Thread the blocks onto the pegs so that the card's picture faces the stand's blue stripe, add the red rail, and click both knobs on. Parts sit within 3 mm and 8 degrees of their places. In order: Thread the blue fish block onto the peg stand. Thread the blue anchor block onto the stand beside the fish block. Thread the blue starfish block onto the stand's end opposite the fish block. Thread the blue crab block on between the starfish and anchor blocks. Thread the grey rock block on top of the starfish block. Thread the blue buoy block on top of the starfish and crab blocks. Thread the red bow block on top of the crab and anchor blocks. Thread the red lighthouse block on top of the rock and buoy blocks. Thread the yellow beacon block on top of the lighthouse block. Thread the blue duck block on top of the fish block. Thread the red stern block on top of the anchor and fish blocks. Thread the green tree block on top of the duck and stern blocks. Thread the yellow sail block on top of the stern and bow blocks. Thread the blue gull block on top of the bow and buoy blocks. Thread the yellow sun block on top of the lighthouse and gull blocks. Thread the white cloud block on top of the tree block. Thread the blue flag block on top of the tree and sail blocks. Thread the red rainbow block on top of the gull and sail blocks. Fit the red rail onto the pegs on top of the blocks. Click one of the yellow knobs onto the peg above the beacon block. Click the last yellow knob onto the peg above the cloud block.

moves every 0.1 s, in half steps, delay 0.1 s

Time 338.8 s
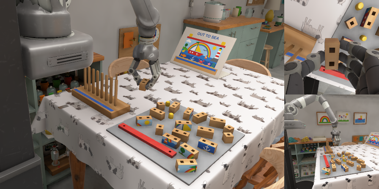C526 R510612519504600499597496475024t500475675i530522678m500523678r470524678e462461495

R403458571500440500500
R398460566500440500500
R394462562500440500500
R391466555500444500500t500514495e439482485
R390468553500446500500r500492498e439486485
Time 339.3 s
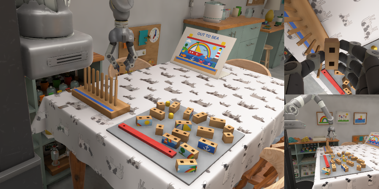C526 R481601538504600502594496533025t500475675i530522678m500523678r470524678e444453491

R386470549500450500500
R385472544500454500500
R390480539500462502500
R400486534500472502500
R426498524500484500500
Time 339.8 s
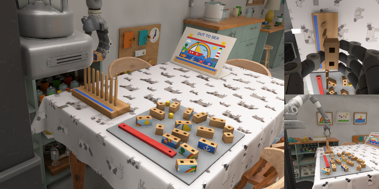C526 R450594550503600503572496569025t500475675i530522678m500523678r470524678e429450487

R451506515500494500500
R477506507
hold
hold
hold
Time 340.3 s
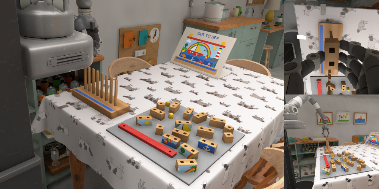C526 R441595553503600503568496573025t500475675i530522678m500523678r470524678e423451488

R502514500500502502500
R502532500500504502500
R502540498
R500540498502502500500
R500532500
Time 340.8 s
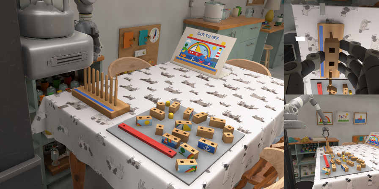C526 R441602553502600502570497572025t500475675i530522678m500523678r470524678e424455491

R500526500
R500534500
R500548500t500513496i500492498m500493498
R498564500
R498576500
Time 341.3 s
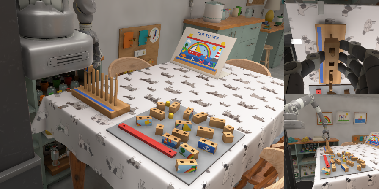C526 R441613553502600503570496571025t500475675i530522678m500523678r470524678e425461496

R500578500
R500572500
R498552500
R498530500t500512496
R498512500
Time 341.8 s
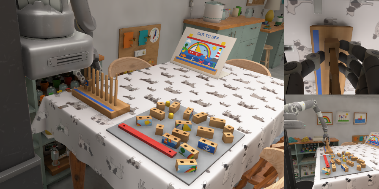C526 R441631553502600503570496571025t500475675i530522678m500523678r470524678e427475505

R498504500m500494498
Ri500493498r500493498
hold
Rt500509497i500494498m500495498r500494498
Rt500503499i500498499m500498499r500498499
Rt500499500i500501500m500501500r500501500
Rt500498500i500502500m500502500r500502500
Rt500497500i500502500m500502500r500502500
Rt500498500m500502500
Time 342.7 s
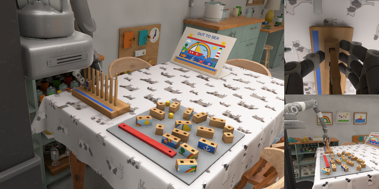C526 R441632553502600503570496571029t500473675i530524678m500525678r470526678e427476506

Ri500501500r500501500
R502498498i500502500
hold
Rt500499500
Ri500501500
Rt500497500i500502500m500502500r500502500
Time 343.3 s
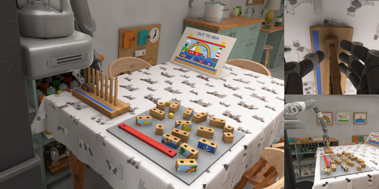C526 R441632553502600503570496571033t500471675i530527678m500527678r470528678e427476506

hold
R500496500t500496500i500504500m500504500r500504500
R500474500
R500448500
R500418500
R505400497
R528406488498508500500
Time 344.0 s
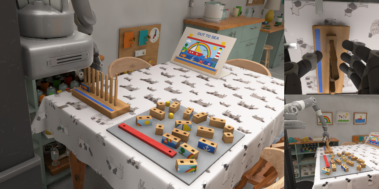C526 R441621553502600504570496571041t500467676i530531678m500531678r470531678e426467501

R556424476498518500500e511446461
R588444464498530502500e526458471
R612462453498544502500e541470480
R623480447498554500500e548482489
R623490445498560500500e547490495
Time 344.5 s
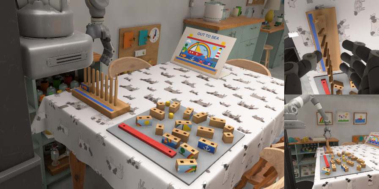C526 R459602545502600503585497553041t500467676i530531678m500531678r470531678e432453491

R619498442498566500500e544498502
R619502440500570500500e544504506
R618506436500572500500e545512508
R617510432498576500500e547518511
R613514431498580500500
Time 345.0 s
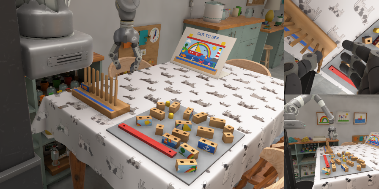C526 R493601529503600501600498491041t500467676i530531678m500531678r470531678e446453491

R611516429500580498500
R608518422500580498500
R606520418500580500500
R602522417500580500500
R599524415500580498500
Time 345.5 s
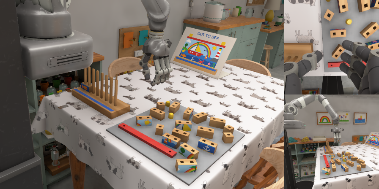C526 R524606508501600498563498423041t500467676i530531678m500531678r470531678e462461495

R595526410500576498500
R594528406500574500500
R592530406500570500500
R588532405500566498500
R584536403500560498500e577562485
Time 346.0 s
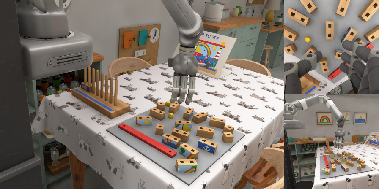C526 R551614483499600498494497400041t500467676i530531678m500531678r470532678e483475496

R580538402500554500500
R575544410500544500500
R568546419500534498500
R547542442500520498500
R527536465
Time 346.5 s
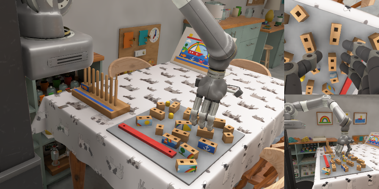C526 R573625457497600498448497415041t500467676i530531678m500531678r470532678e505493488

R510522487
R502506498498500498500
hold
R500498500500500498500
hold
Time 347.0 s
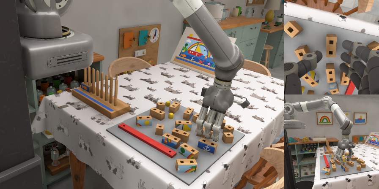C526 R577630453498600498445497416041t500467676i530531678m500531678r470532678e509498485

hold
R498524502
R500548502t500504499i500497499m500498499r500498499
R502558500t500502500i500498500m500498500r500498500
R502554500t500505499i500497500m500497500r500497500
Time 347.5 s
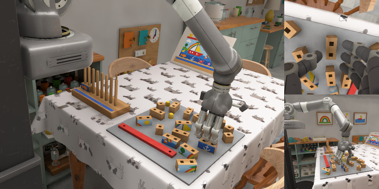C526 R577636453498600498445497416040t500467675i530531678m500531678r470531678e511501485

R498542500t500511497i500494499m500494499r500494499
R498528500t500502500i500499500m500499500r500499500
R500514500t500509498i500495499m500495499r500495499
R500506500t500516495i500491498m500491498r500491498
R500502500t500522491i500487496m500487496r500487496
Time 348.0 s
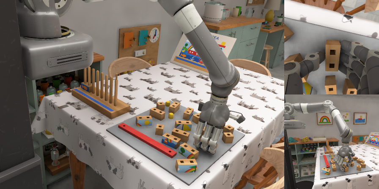C526 R577646453498600498445497416029t500474674i530526677m500527677r470527677e513509484

Rt500520492
Rt500521491i500486496m500487496r500487496
Rt500521492m500487497
R500496500
R500478500r500488497
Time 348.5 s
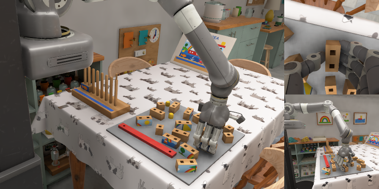C526 R577646453499600498445497416024t500477674i530524677m500524677r470525677e513509484

R498454500
R491434507
R477426517
R453426536e447440535
R428430553500502502500e425436546
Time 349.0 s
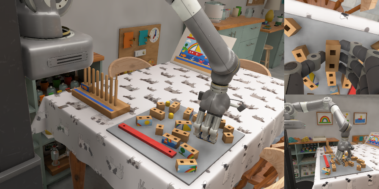C526 R575633455499600498445498416024t500477674i530524677m500524677r470525677e508497486

R412436564500504502500t500520492i500488496m500488496e413432544
R408440568498504502500
R405446570498504502500
R403450569500504502500
R401454571500504502500
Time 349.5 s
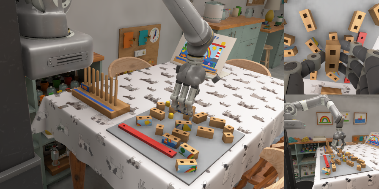C526 R551615471499600498443498418024t500477674i530524677m500524677r470524677e483479498

R401456571498504502500
R401458573497504504500
R401460575499504504500
R401462573500504502500
R401464571500506502500
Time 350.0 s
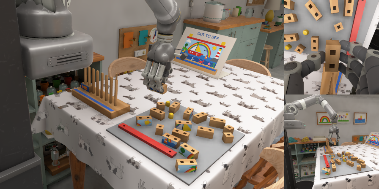C526 R524602491498600498439497421024t500477674i530524677m500524677r470524677e453466501

R399466573500506502500
R401468573
R401472575500504502500
R399474573500504502500
R399476575500504502500e411506475
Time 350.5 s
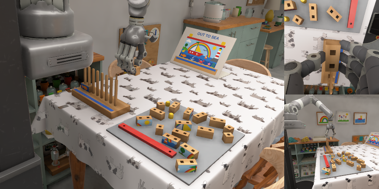C526 R495593511498600498436497424024t500477674i530524677m500524677r470524677e423461496

R399480575500504502500e417512476
R399486575e426514478
R399494575500502500500e436516481
R405506570500504500500e445524488
R414518563e456534498
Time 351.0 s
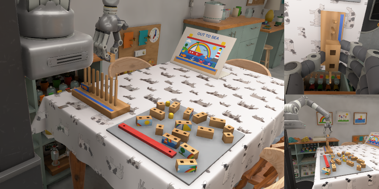C526 R467588532498600497433497426024t500477674i530524677m500524677r470524677e400464489

R442530542
R471536520502500502500
R493524507
hold
hold
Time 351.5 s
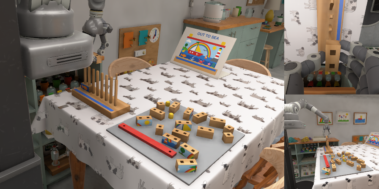C526 R453595542498600497432496427024t500477674i530524677m500524677r470524677e393471490

hold
hold
hold
hold
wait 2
R504522501
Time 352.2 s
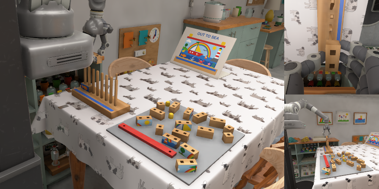C526 R453595542497600497432496427024t500477674i530524677m500524677r470524677e393471490

R506544501500500502500
R506546503
R504536503
R500532498
R500532498
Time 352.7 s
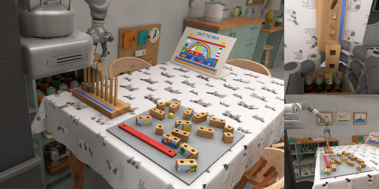C526 R454605542496600497432495427024t500477674i530524677m500524677r470524677e395477494

R500548500
R500568500
R500580498
R500584500
R500584500
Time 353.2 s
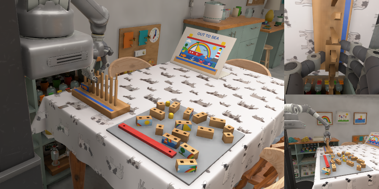C526 R454623542496600497432495427024t500477674i530524677m500524677r470524677e396487500

R500578502e503560519
R498556502
R498534502
R500514502502502500500
hold
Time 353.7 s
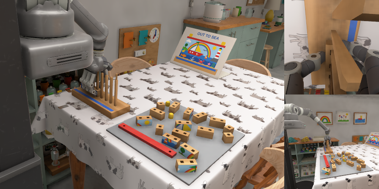C526 R453639543496600497432495427024t500477674i530524677m500524677r470525677e397501504

hold
Rt500515495i500491498m500491497r500491497
Rt500505498i500497499m500497499r500497499
R498496500t500499500i500501500m500501500r500501500
R498476500t500498500i500502500m500502500r500502500
R500448502t500497500i500503500m500503500r500503500
R500414500t500496500i500504500m500504500r500504500
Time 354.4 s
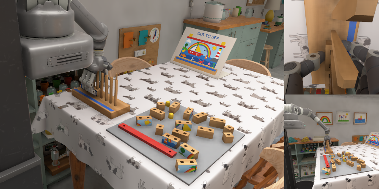C526 R453637543496600497432496427028t500475674i530526678m500526678r470526678e397499504

R503390496t500494501i500504500m500504500r500504500
R505376493t500494501
R512374484498498500500t500495501i500502500e494416457
R532390458498496500500m500501500
R554412433498494500500
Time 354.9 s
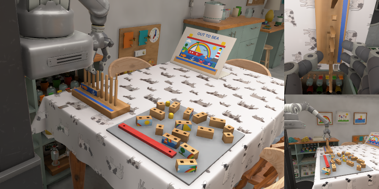C526 R455607541497600498432496427039t500469675i530531678m500531678r470531678e395477495

R575442414498492500500
R584470403498492500500
R589490401498492500500
R590504404498490500500
R594516406498490500500
